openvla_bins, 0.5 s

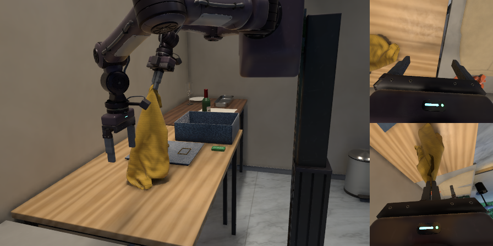R -121 -147 1122, -27 96 -9, 79 16 -60, 2. L -189 83 847, 4 96 27, -31 27 -91, 110. Base. Camera 1333, -4 -96 -27

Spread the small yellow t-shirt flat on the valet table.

136 100 101 114 111 141 0 128 128 128 128 128 128 255 128 128 128
